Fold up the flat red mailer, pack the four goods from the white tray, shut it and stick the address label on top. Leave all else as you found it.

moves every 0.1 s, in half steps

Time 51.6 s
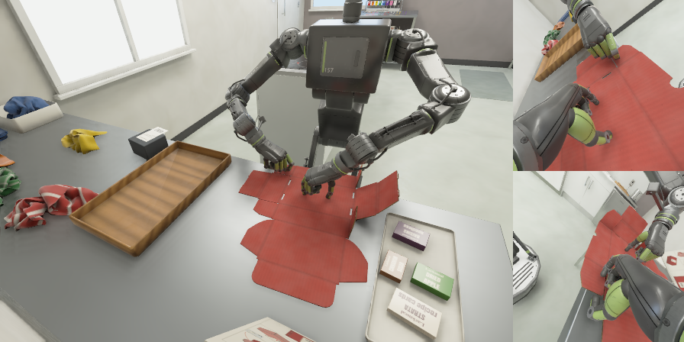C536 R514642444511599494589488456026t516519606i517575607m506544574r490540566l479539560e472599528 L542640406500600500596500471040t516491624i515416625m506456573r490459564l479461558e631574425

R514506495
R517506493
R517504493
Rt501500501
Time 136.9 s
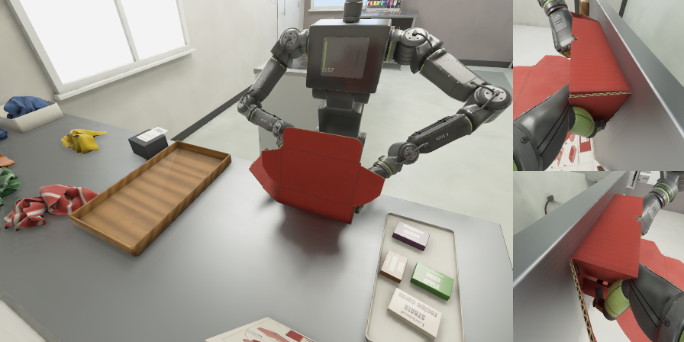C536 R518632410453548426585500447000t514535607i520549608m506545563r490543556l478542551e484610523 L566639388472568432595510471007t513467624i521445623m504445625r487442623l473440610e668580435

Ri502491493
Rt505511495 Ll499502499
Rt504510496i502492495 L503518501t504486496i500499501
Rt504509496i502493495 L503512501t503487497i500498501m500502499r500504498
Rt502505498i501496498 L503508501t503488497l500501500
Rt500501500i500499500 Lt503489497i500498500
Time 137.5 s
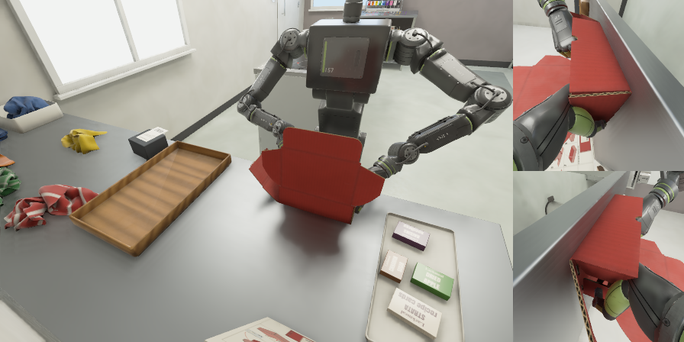C536 R519633410454549426585500447000t515535607i520549608m506545562r490543556l478542551e484610523 L566639388472568432595510471008t513467625i521444624m504444625r487442623l473440609e668580435

Rt500498500i500502501 Lm500502499
Rt500496500i500504501 Lt502490497r501504499
Rt501492499i499514500m500500502r500499502l500499501
Rt501490500i498513499m500498507r500498503l501498503 Ll499501500
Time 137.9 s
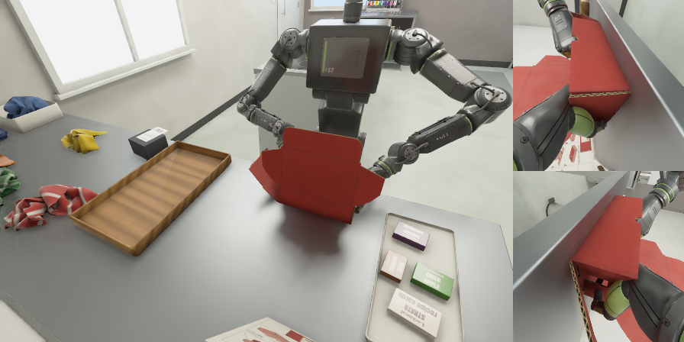C536 R519633410454550427585500447008t515529607i519557609m506545562r490543557l478541552e484610523 L566639388472567432595511471009t513467624i521442624m504444625r487442623l473440609e668581435

R496518505497502502500t502492500m500497509r500498507l501498506 Lm500501499
R495518503t503495500m500499510r500500504l500499504 Li500499500
R493518500t503499499m501500510r500500503l500500502 Ll499502499
R491520497m501501511r500500502l500500502 Lt502491498
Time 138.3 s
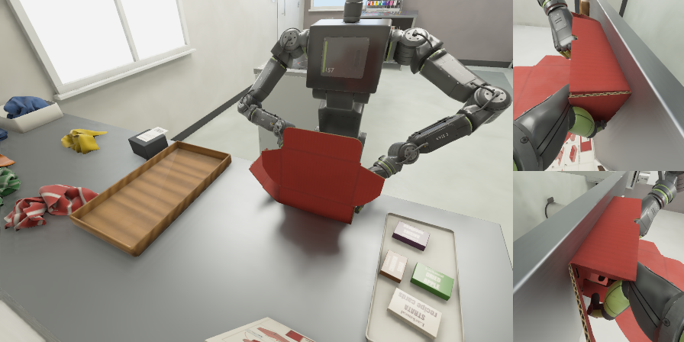C536 R520632410454549426585500447016t518522606i518564608m506543566r490542562l478540556e484610523 L566639388472567432595511471010t513467624i521442624m504444625r487442623l473439609e668581435

R488520493t501502499i500499500m501499513
R484522491m500500514r500500502 Ll499501500
R483522490t500503500m499501514r500500502l501500501
Rm499503513l501500501
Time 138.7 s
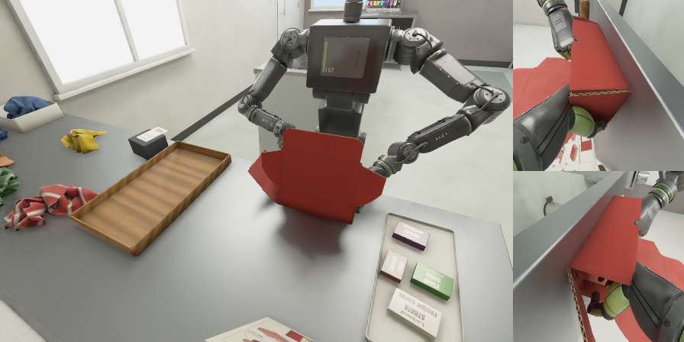C536 R520632410454548425585499447012t518525606i518563608m507542572r490541565l478540558e485610523 L566639388472567431595511472011t514468625i521442624m504444624r488443623l472440609e668582436

Rt500502499m499504513r500499501 Ll500501500
Rt500502500m499505513r500499501
hold
Rt499501501l500499501
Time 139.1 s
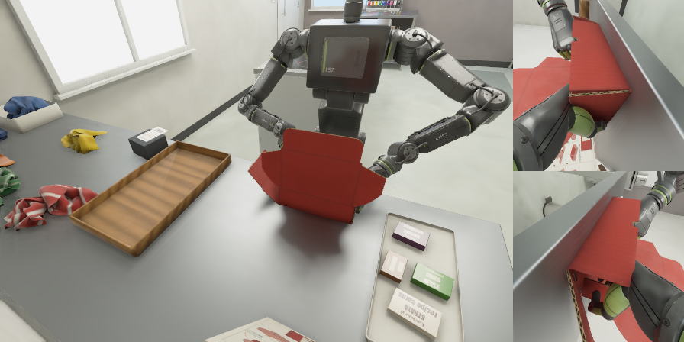C536 R520632410455548425585499448012t518527606i518563608m506544575r490540566l479540559e485610523 L566639388472567431595511472011t514468625i521442624m504444624r488443623l472440609e668582436

Rm499503511
R479524495
hold
R476516492507506500500t501503499i500501500m500501509
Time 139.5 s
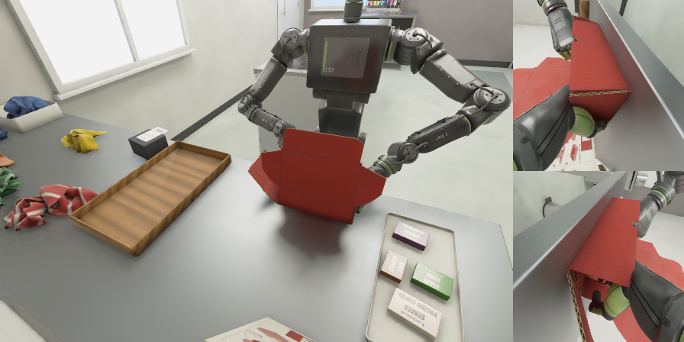C536 R520632410455548425586499448012t517527606i518563608m506545576r490540566l478539560e485610523 L566639388472567431595511472011t514468625i521442624m504444624r488443623l472440609e668582436

R472496490517508493500m500501508
R472476487524510489500t501502500i500502500m500500507 Lt502489497
R479460487524508486500
R488458493528506484500t500497501i500503500m500499501 Lr500502499l500501500
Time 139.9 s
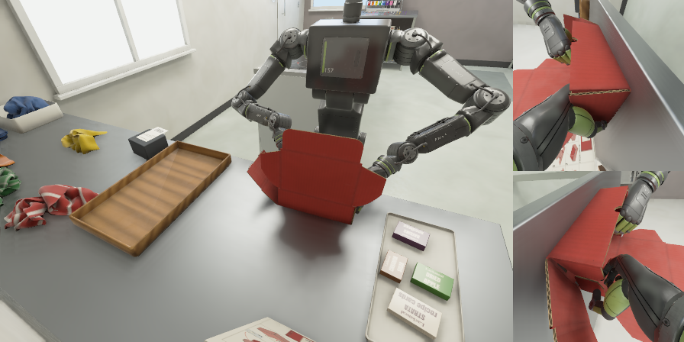C536 R516627408457564436583500444011t518530606i518565608m506545584r490540566l478539560e480603517 L566639387472567431595511472010t514468625i521442624m504445624r488444622l472441609e668582436

R493460497526502482500i499502500m500498496
R497464499528500481500t499496500i499503500m500498495
R497468499528498481500m500499495
R500468500528498481500t499497500i499503500m500499496
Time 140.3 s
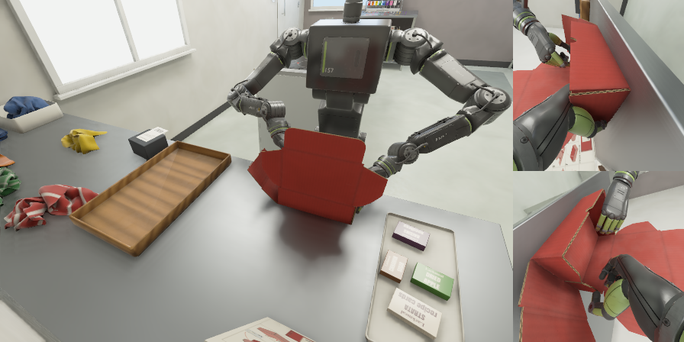C536 R516620408468582452584500445015t517526606i517568608m506544579r490540566l478539560e477594509 L566638387472567431595511472010t514468625i521442624m504445624r487444622l472441609e669582436

R503470505530498480500i500502500
R507476514530498480500i500502500m500499498
R512482528528496481500m500500498
R515488540529496483500m500501498 Lm500501500
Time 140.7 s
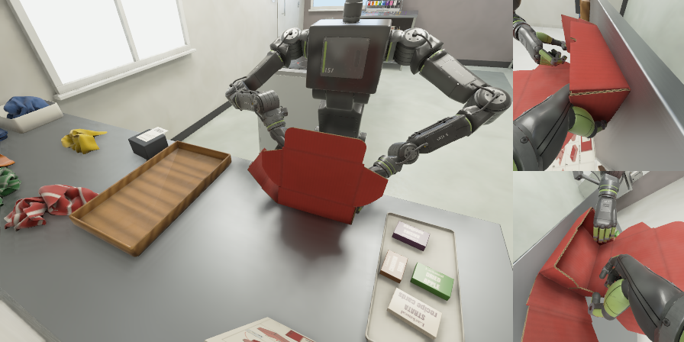C536 R518616413482594471585500448018t517524606i517570608m506543576r490540566l478539560e476588504 L566638387472567431595511471010t514468625i521442624m504445624r487444622l472441609e669582436

R517496546528496484500
R518506544523496484500
R514526534518496488500
R507534522514498493500
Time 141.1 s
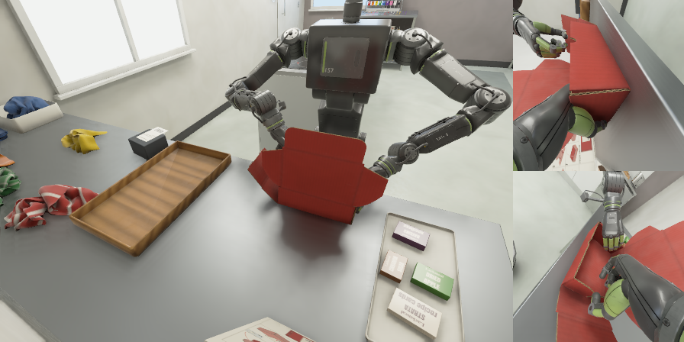C536 R522620422492599487587500450018t517524606i517570608m506544575r490540566l478539560e476589505 L566638387472567431595511471010t514468625i521442624m504445624r487443622l472441609e669582436

R504522509
hold
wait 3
R499498503
hold
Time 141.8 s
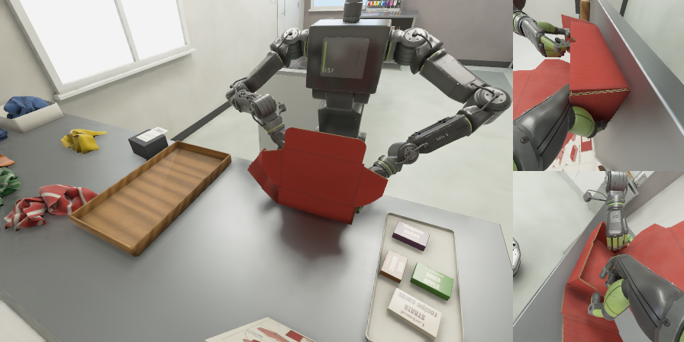C536 R522622423493599488587500451018t517524606i517570608m506544575r490540566l478539560e476590505 L566638387472567431595511471010t514468625i521442624m504445624r487443622l472441609e669581436

hold
R498516501500498500500i500499500
R497530499 Lt501490498
R497534499502498499500t500503499i500497499m500500499r500500499l501501499
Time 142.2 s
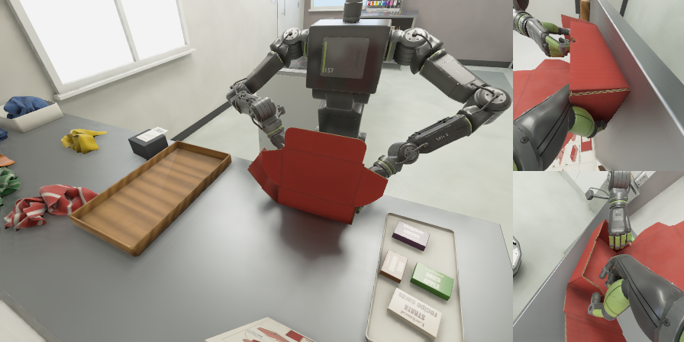C536 R522625423493599489587501451018t517524606i517570608m506544575r490540566l478539560e477591506 L566638387472567431595511471010t514468625i521442624m504445624r487443622l472441609e669582436

R497532499t500504500i500496500m500499500r501500500l501500500
R497526499t501505499i501496499m500500499r500500499l500500499
R500520500t501502500i500498500m500500501r500500501l500500501
R500510500t501504499i501495498m500500499r500500499l500500499
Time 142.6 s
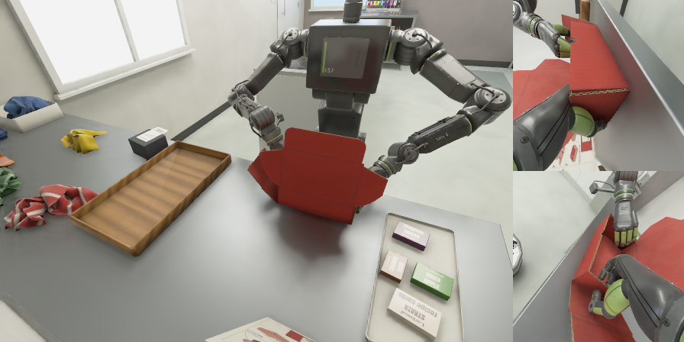C536 R521631422494599489588500452011t517528606i518566607m506543574r490540566l479539559e478593507 L566638388472567431595511471010t514468625i521442624m504445624r487443622l472441609e669582436

Rt500499501i500500501m500500501r500500501l500500501
Rt500502499i501496499m500500499r500500499l500500499
Rt500502501i500496501m500500501r500500501l500500501
Rt500504500
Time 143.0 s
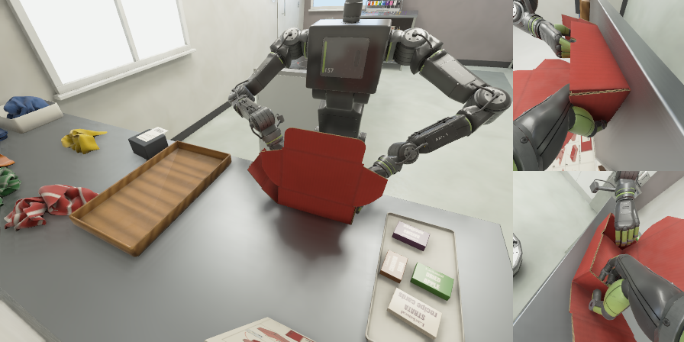C536 R521632422494599489588500452008t518530606i518562607m506543574r490540566l478539559e478593507 L566638388472567431595511471010t514468625i521442624m504445624r487443622l472441609e669582436

Ri500496501 Lm500502499
Rt500498500i501495500
R501500502t500498500i501495500
Ri501495500
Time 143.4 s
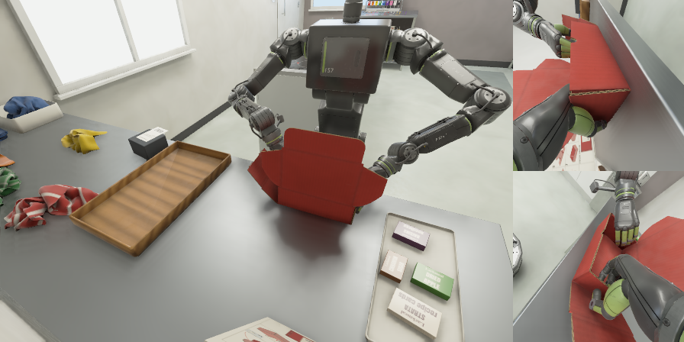C536 R521632422494599489588500452005t517530606i519557608m506543575r490540566l478539560e478593507 L566638388472567431595511471010t514468625i521442624m504445624r487443622l472441609e669582436

Ri500495500
Ri500497500 Lr500502499
Rt500505499i500497498m500500499r500500499l501500499
Rt501511496i502493495m500500497r500500497l501500497
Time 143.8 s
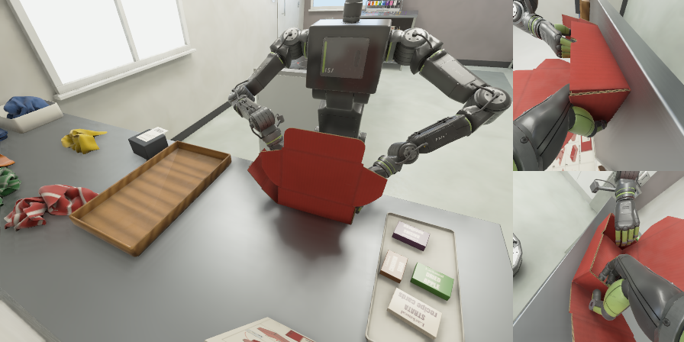C536 R521632422494599489588500452003t517530606i519553608m506543574r490540566l479539560e478593507 L566638388472567431595511471010t514468625i521442624m504445624r487443622l472441609e669582436

Rt502516493i503488492
Rt502515492i502489493m500500497r500500497l501500497
Rt502516491i502490494m500500497r500500497l501500497
R502502499503500498500t501517491i502489493m500500497r500500497
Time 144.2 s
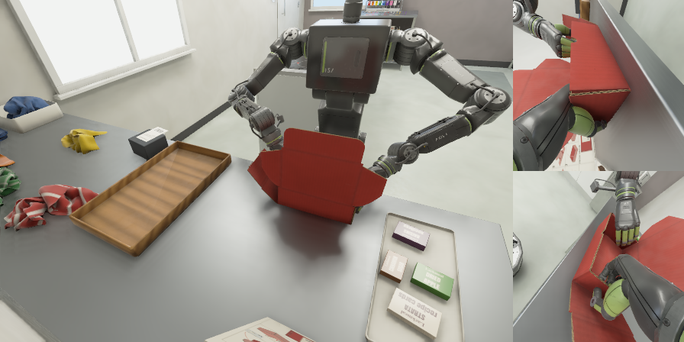C536 R521632422493599489588501452000t518534606i520549605m506545572r490540563l479539556e478593507 L566638388472567431595511471010t513468625i521442624m504445624r487443622l472441609e669582436

R501506497507500496500t502517491m500500497r500500497l500500498
R498510497508500494500m500500497r500500497l500500498
R498510497508500494500m500500497l500500498
Rm500500497r500501497l500501498 Lm501501500
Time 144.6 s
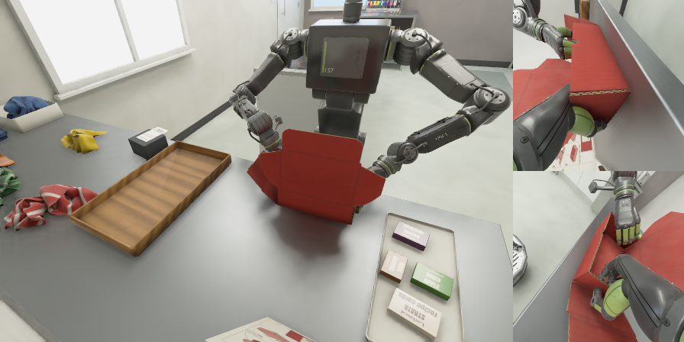C536 R521634422497600495588500452000t518535607i520548606m506546569r491540559l479539554e480593504 L566638388472567431595511472010t513468625i521442624m504445624r487443622l472441609e668582436

R500506500
hold
Rm500500497r499501499l500501499
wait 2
Rt501509496i501494497m500500499
Rt500501500i500499500m500499501r501500500l500499500
Rt500498500i500502501 Lt502489497
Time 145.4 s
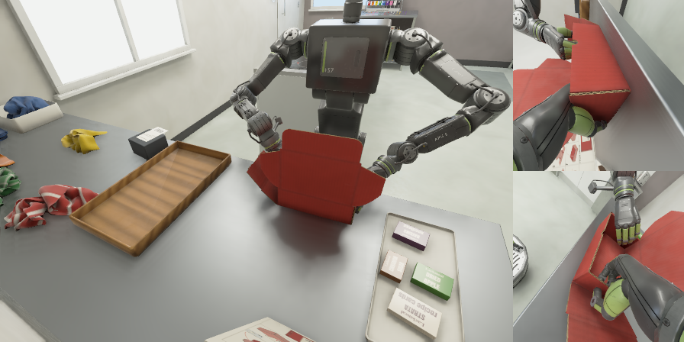C536 R521634422497600495588500452000t518534607i520548606m506547567r490541557l478541552e480593504 L566638388472567431595511472010t513468625i521442624m505445625r487443622l472441609e668582436

Rt500496500i500504501
Rt499490499i498515501m500499502r500499502l501500502
Rt499490500i498514501m500500503l501499503
Rt500496500m500498506r499499506
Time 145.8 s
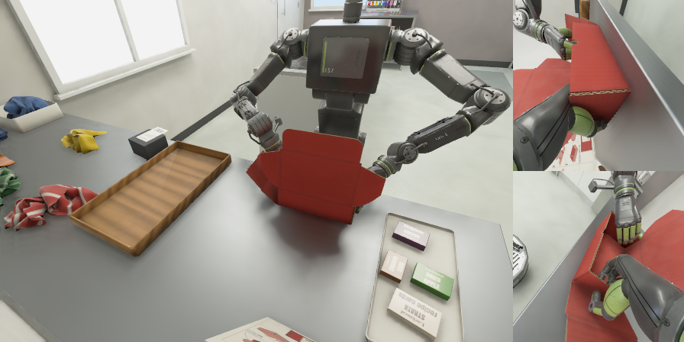C536 R521635421497600495588500452013t517526606i519560607m506546569r491540558l479540553e480594504 L566639388472567431595511472010t514468625i521442624m505445625r487443622l472441609e669582436

Rt500501500m500498506r499500504l500499505
R499478503t500501500i499504501m500498505r500500503 Lt502490497
R496446505502500499500t500502500m500498503r500500502e485474496
R493424507500502500500t500499500i499505500r500500502l500500502
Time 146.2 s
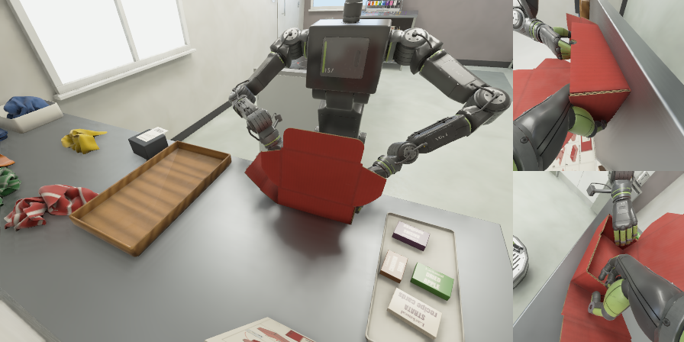C536 R521629422498600496588500452014t517526607i518566608m506544575r490540563l479539558e478591504 L566638388472567431595511472010t514468625i521442624m505445625r487443622l472441609e669582436

R492420513494502502500m500500499r500500502
R483428521490502500500t500496500i500504500r500500502
R465442526488504496500i500503500r500500502 Lm500502499
R441458528486506490500t499496500i499503500
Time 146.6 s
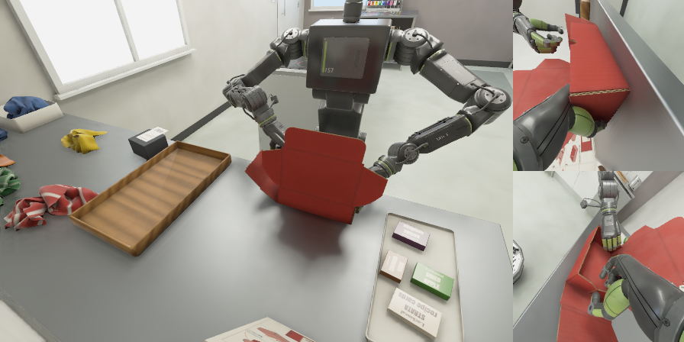C536 R516614426498599489587496450019t517523607i517570608m506544575r490540565l478539559e472586509 L566638388471567431595511471010t514468625i521442624m505445625r487443622l472441609e669581436

R424472530485506486500
R412482531486508483500t499497500i499503500
R406484530487508480500
R408490531488508482500t500497500i500504500
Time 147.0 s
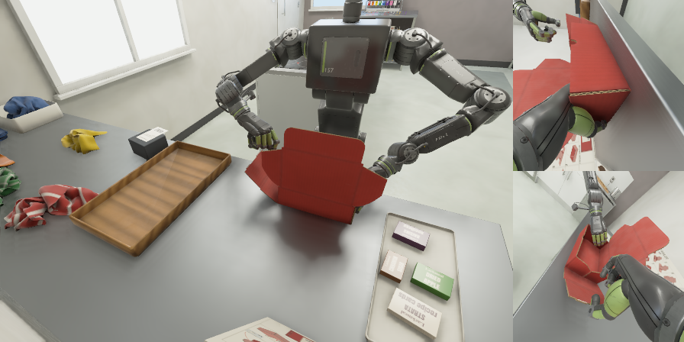C536 R497609432509597478582480447024t516520607i516574608m506544574r490540566l478539559e465586524 L566638388472567431595511471010t514468625i521442624m505445625r487443622l472441609e669581436

R409496530487508485500
R416510530489506488500t500496500i500503500
R425528529493504490500
R449530520496502493500
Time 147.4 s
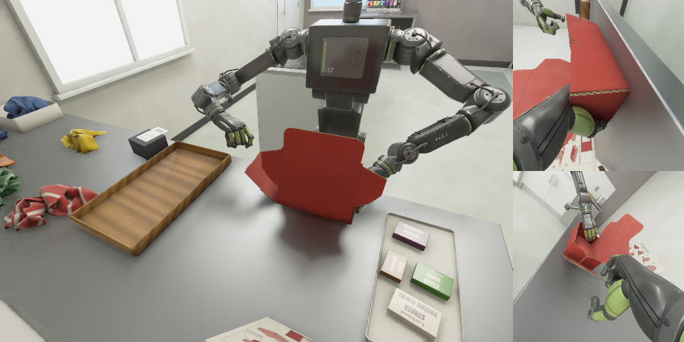C536 R478611438518593469577467445029t516517607i516577608m506544574r490540566l478539559e463587535 L566638388472567431595511471010t514468625i521442624m505445625r487443622l472441609e669581436

R478514510
hold
hold
hold
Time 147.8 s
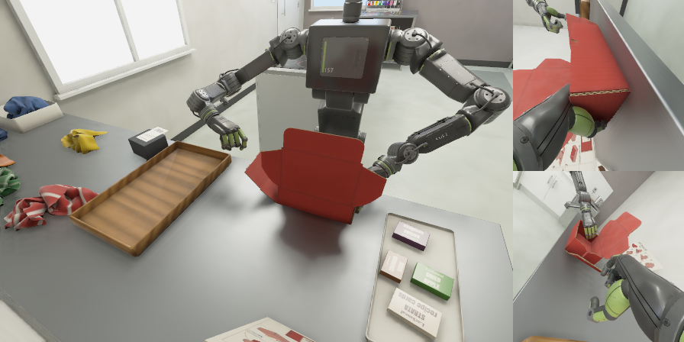C536 R475613439519593468576466445030t516516607i516577608m506544574r490540566l478539559e464588536 L566638388472567431595511471010t514468625i521442624m505445625r487443622l472441609e669581436

hold
hold
R504498499
hold
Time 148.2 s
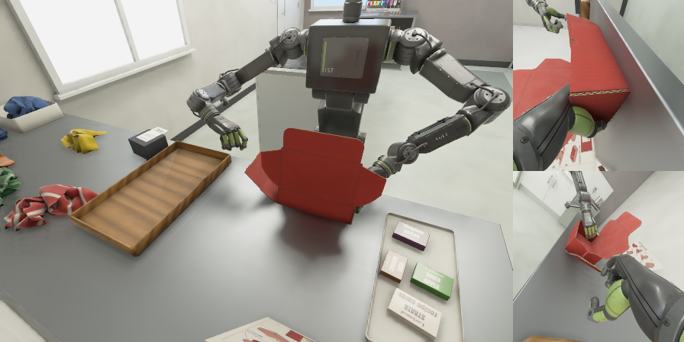C536 R476613439519593468576466445030t516516607i516577608m506544574r490540566l478539559e464588536 L566638388472567431595511471010t514468625i521442624m505445624r487443622l472441609e669581436

hold
R503498501
Ll501502500
Rt500500501i499501502
Rt501496508i500507510m499501511r500499505l501500502
Rt502487515i501518516m498509531r499501524l502496512
